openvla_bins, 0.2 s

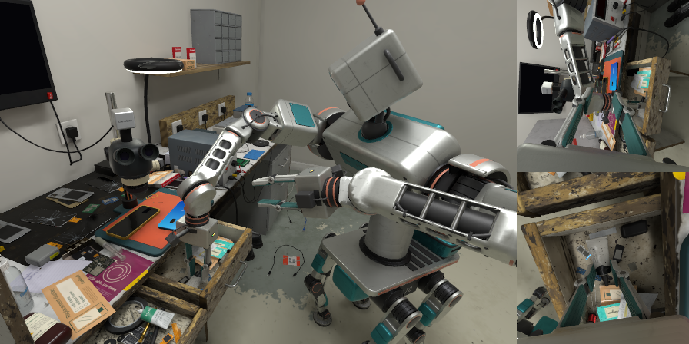R -175 295 826, -7 93 37, -94 -19 30, 33. L 13 52 712, -77 5 64, 24 95 22, 44. Camera 654, 3 -90 -43

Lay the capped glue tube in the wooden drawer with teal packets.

128 131 129 128 128 128 53 128 128 128 128 128 128 77
